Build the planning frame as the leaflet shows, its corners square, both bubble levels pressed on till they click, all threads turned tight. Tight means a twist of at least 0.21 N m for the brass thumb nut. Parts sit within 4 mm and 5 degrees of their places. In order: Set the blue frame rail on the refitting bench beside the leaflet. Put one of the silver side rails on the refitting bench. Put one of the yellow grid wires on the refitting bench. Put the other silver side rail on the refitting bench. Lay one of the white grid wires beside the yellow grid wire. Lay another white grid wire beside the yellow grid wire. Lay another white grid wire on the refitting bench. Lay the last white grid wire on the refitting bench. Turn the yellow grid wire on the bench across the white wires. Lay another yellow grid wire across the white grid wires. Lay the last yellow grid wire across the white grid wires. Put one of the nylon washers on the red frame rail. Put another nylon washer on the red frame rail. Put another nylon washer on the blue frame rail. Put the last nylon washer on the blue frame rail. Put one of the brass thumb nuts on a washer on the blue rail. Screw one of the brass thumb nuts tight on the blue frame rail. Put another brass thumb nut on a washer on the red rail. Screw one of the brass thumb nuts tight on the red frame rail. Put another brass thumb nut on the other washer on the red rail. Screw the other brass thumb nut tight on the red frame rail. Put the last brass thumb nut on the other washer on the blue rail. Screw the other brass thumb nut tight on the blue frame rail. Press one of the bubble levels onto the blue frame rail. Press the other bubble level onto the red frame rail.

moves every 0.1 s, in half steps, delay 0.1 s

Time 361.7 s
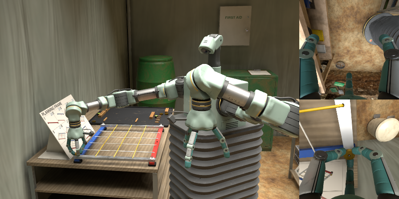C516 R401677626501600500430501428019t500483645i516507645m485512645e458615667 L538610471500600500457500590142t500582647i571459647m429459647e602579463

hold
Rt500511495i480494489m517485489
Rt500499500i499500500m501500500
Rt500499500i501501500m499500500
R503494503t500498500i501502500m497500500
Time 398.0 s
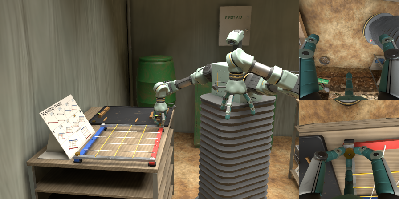C516 R515677738500600500432500426025t500480647i518511647m482510646e531632805 L593610579500600500457500590142t500582647i571459647m429459647e657579571

R503496501500410500500t500494499i504502499m495503500
R503496501500374500500t500495500i504502500
R503498501500356500500
R501498502500352500500m499501501
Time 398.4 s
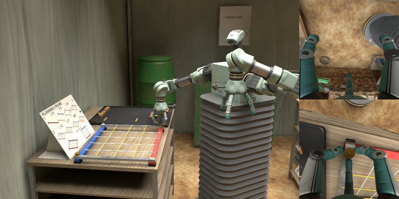C516 R515676738500600500464500407034t500475646i522513646m478512646e530628805 L593609579500600500457500590142t500582647i571459647m429459647e657579571

R501498502500350500500
R502498499500350500500
R502498499500350500500
R503498501500352500500
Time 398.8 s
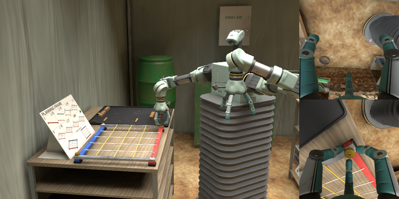C516 R515676738500600500545500411036t500474646i523514646m477513647e528622806 L593609579500600500457500590142t500582647i571459647m429459647e657579571

R503498501500352500500t500499501
R503498501499352498500
R503498501499350498500
R501498502500350500500
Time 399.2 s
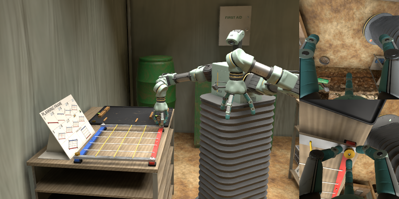C516 R515676737500600500596500472037t500473647i523514646m477513647e527617807 L593610579500600500457500590142t500582647i571459647m429459647e657579571

R501498502500350500500
R503498501500350500500
R503498501500350500500
R503500501500350500500
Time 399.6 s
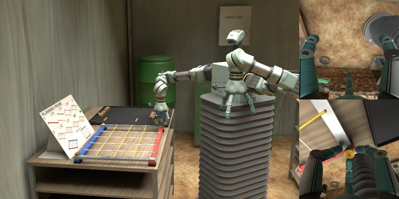C516 R515676737500600500585500553037t500473647i523514646m477513647e526612807 L593609579500600500457500590142t500582647i571459647m429459647e657579571

R503498501498350501500
R503498501500352500500
R501498504500352500500
R501498502500350500500
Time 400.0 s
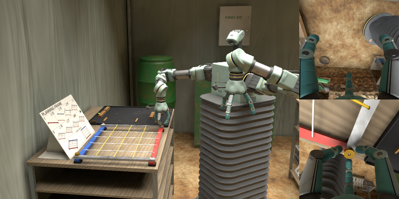C516 R515677737500600500518500598037t500473647i523514646m477513647e525608806 L593610579500600500457500590142t500582647i571459647m429459647e657579571

R501498502500350500500
R501498502500350500500
R501498502500350500500t500505500i498498501m504498500
R503498501500350500500t500506500i492495501m505498500
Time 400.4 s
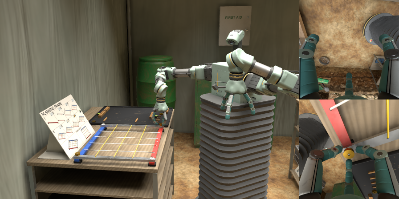C516 R515677738500600500440500580037t500473647i523514646m477513647e524604806 L593609579500600500457500590142t500582647i571459647m429459647e657579571

R501498502500350500500t500506500i496498500m505497500
R501498502500350500500t500506500i495497500m505497500
R501498502500358500500t500503498i496497498m503498498
R501498502500398500500t500508496i489493495m510495495
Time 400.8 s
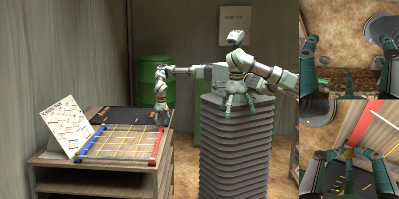C516 R515677738500600500400500509025t500480647i518511647m482510647e523600805 L593610579500600500457500590142t500582647i571459647m429459647e657579571

R501498502500450500500t500513493i483489490m516492491
R503498501500528500500t500510496i487491493m512494494
R503498503500592500500
R503496503500636500500e502520499
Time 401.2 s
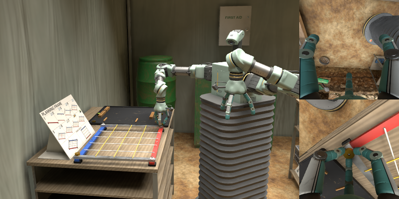C516 R515677738500600500403500476021t500481646i516510646m484509646e523599805 L593610579500600500457500590142t500582647i571459647m429459647e657579571

R503498501500654500500
R503498501500658500500i487491493m512493494
R503498501500660500500t500512494i484491491m513492492
R503498501498660501500t500513494i483490490m515490492
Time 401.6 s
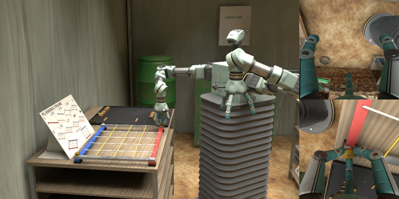C516 R515677738500600500411500546021t500481646i516509646m484510646e524602806 L593609579500600500457500590142t500582647i571459647m429459647e657578571

R502498499500662500500t500514493i482489489m516490491
R502496499500662500500
R500496500500662500500
R500496500500660500500
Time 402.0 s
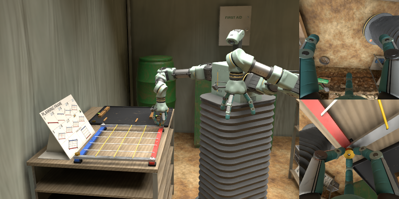C516 R515677738500600500480500598021t500481646i516509646m484509646e525607806 L593610579500600500457500590142t500582647i571459647m429459647e657579571

R500496500501660502500e502522499
R500496500501660502500
R500496500501662502500
R499496503500662500500
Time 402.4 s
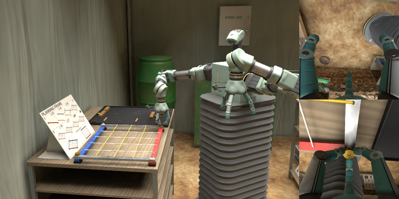C516 R515677737500600500564500577021t500481646i516510646m484510646e525611807 L593610579500600500457500590142t500582647i571459647m429459647e657579571

R499496503498662501500
R501496502500660500500
R501496502500660500500
R501498502500660500500
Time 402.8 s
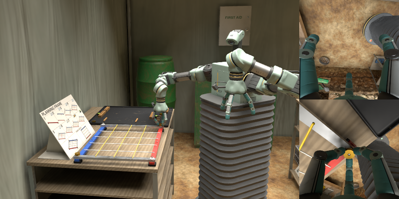C516 R515677737500600500600500498021t500481646i516510646m484510646e527616807 L593609579500600500457500590142t500582647i571459647m429459647e657579571

R501498504500660500500
R501496504500660500500m515489491
R501496504500662500500
R503498503500662500500
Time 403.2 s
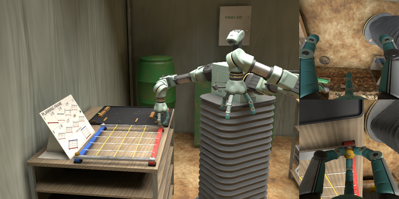C516 R515677737500600500562500421021t500482646i516510646m484509646e528621807 L593610579500600500457500590142t500582647i571459647m429459647e657579571

R503498503500662500500
R503496503500660500500
R503496503500652500500
R503496503500610500500
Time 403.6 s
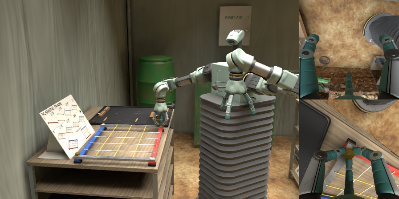C516 R515677737500600500477500403021t500482646i516510646m484509646e530628806 L593610579500600500457500590142t500582647i571459647m429459647e657579571

R503496503500562500500
R503496503500524500500
hold
Rt500513494i483487489
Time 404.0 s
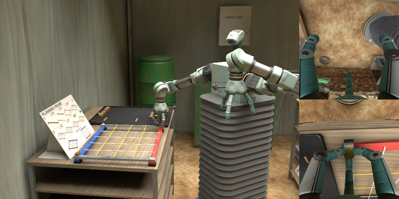C516 R515677738500600500434500425021t500482646i516510646m484509646e531632805 L593610579500600500457500590142t500582647i571459647m429459647e657579571

hold
Rt500507497i491493495m508495496
Rt500501500i499500500m501500500
R503494501t500499500i501501500m499501500
R501494502t500497500i502501500m498501500
R500494500500474500500t500496499i503501499m497501499
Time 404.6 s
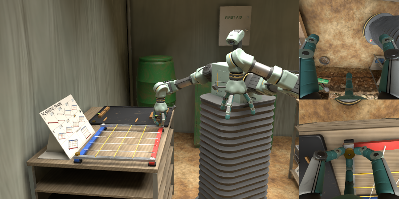C516 R515677738500600500433500425025t500480646i518512647m482511646e531632805 L593609579500600500457500590142t500582647i571459647m429459647e657579571

R500496500500430500500t500495500i505502500m496502500
R501496502500388500500t500496500
R501498502500362500500m497501501
R501498502500354500500
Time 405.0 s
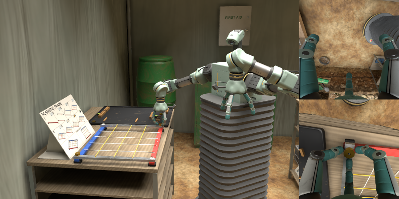C516 R515676738500600500466500406034t500475646i522513647m479513646e530627806 L593610579500600500457500590142t500582647i571459647m429459647e657579571

R501498502500352500500t500499500i501500500
R503498501500352500500
R501498502500350500500t500499501
R501498502500350500500
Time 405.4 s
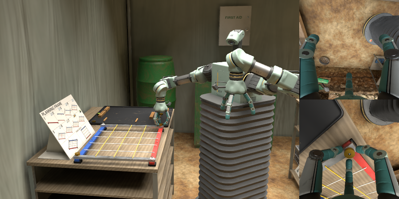C516 R515677738500600500537500407036t500474646i523513647m478513647e529623806 L593610579500600500457500590142t500582647i571459647m429459647e657579571

R501498502500350500500
R503498501500352500500
R503498501500352500500
R503498501500352500500
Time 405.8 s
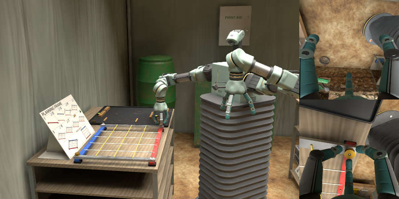C516 R515677738500600500594500465037t500473647i523513647m478513647e527617807 L593610579500600500457500590142t500582647i571459647m429459647e657579571

R503498501500350500500
R501498502500350500500
R501498502500350500500
R501498502500352500500
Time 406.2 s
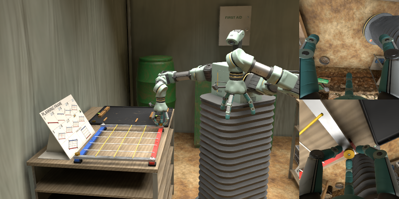C516 R515677738500600500589500545037t500473647i523513647m478513647e526613807 L593609579500600500457500590142t500582647i571459647m429459647e657579571

R501498502500352500500
R503498501500350500500
R503498501500350500500
R503498501500350500500
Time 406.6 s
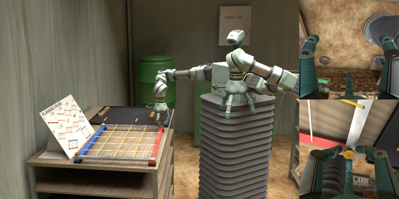C516 R515677738500600500527500596037t500473647i523513647m478513647e525608807 L593609579500600500457500590142t500582647i571459647m429459647e657579571

R501498502500352500500
R501498502500350500500
R501498502500350500500
R501498502500350500500t500509500i493496500m508496500
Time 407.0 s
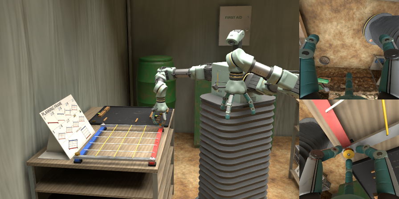C516 R515677738500600500447500585037t500473647i523513647m478513647e524604806 L593609579500600500457500590142t500582647i571459647m429459647e657579571

R501498502500352500500t500504499i496498499m504498499
R502498499500352500500t500513495i485491493m516491493
R503500501500352500500t500501500i496497500m504497500
R501498502500374500500t500502500i499499500m502500500
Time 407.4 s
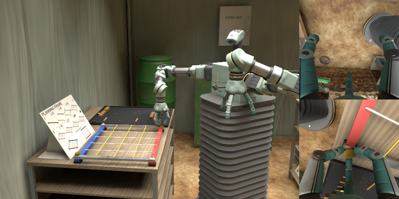C516 R515677738500600500402500519023t500479646i517510645m484509645e523600806 L593610579500600500457500590142t500582647i571459647m429459647e657579571

R501498502500418500500t500513495i487491493m516493492
R501500502500486500500t500523487i474484481m528486480e496490493
R503498501500558500500t500526484i469481476m532484475
R502498499500610500500m531485477
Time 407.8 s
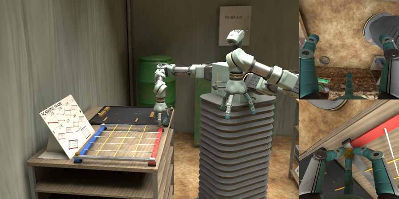C516 R515677738500600500406500466020t500481646i516510645m485507645e523598805 L593609579500600500457500590142t500582647i571459647m429459647e657579571

R502496499500638500500t500524486
R500496500500648500500m530486478
R500496500500650500500
R500496500500652500500
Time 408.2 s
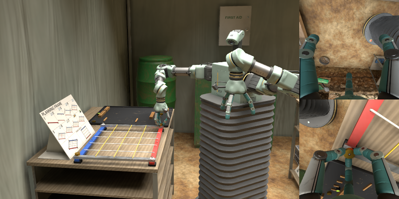C516 R515677738500600500405500530019t500482645i516510645m485507645e523600805 L593609579500600500457500590142t500582647i571459647m429459647e657579571

R498496501500652500500
R498496501500652500500i470480476m531487477
R498496501501652502500
R498496501501652502500
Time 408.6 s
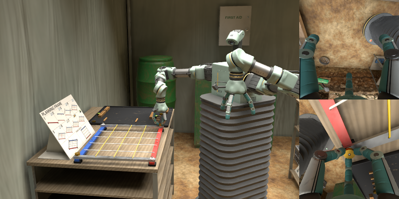C516 R515677738501600500459500591019t500482645i516510645m485507645e524605806 L593609579500600500457500590142t500582647i571459647m429459647e657579571

R498496501501652502500
R499496503500652500500
R499496503500652500500
R499496503500652500500
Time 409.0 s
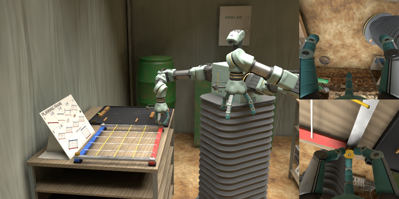C516 R515677737500600500550500587019t500482645i516510645m485508645e525610807 L593610579500600500457500590142t500582647i571459647m429459647e657579571

R499496504501652502500
R499496504501626502500
R499496504501582502500t500523486m531487477
hold
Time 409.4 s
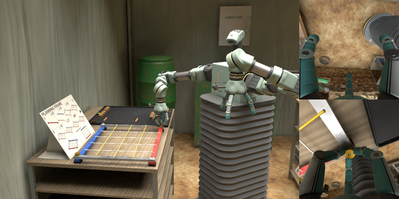C516 R515677737500600500594500533019t500482645i516510645m485508645e526614807 L593610579500600500457500590142t500582647i571459647m429459647e657579571

R500496506500514500500
hold
hold
R501496504500544500500m532488478
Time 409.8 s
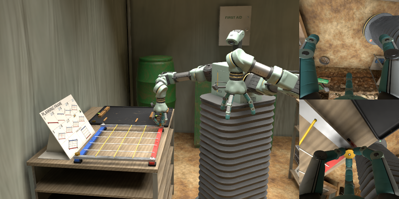C516 R515677737500600500599500517019t500482645i516510645m486508645e526615807 L593610579500600500457500590142t500582647i571459647m429459647e657579571

R501496502500588500500
R501496502500626500500
R501496502500632500500
R501496504500600500500
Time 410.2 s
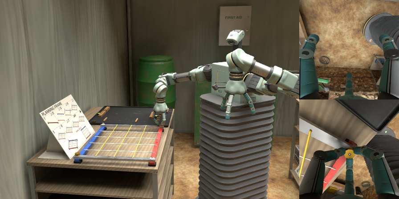C516 R515677737500600500598500481019t500482645i518509645m487509645e527617806 L593610579500600500457500590142t500582647i571459647m429459647e657579571

Rt500523487i467483476m529486478
hold
Ri466484476m528485479
hold
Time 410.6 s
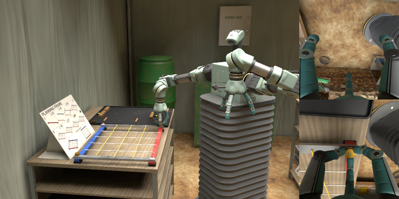C516 R514677737500600500581500441020t500483645i519508645m488510644e527620806 L593610579500600500457500590142t500582647i571459647m429459647e657579571

hold
R504496505500544500500
R504496505500588500500
R504496505500626500500i466485476m527484479
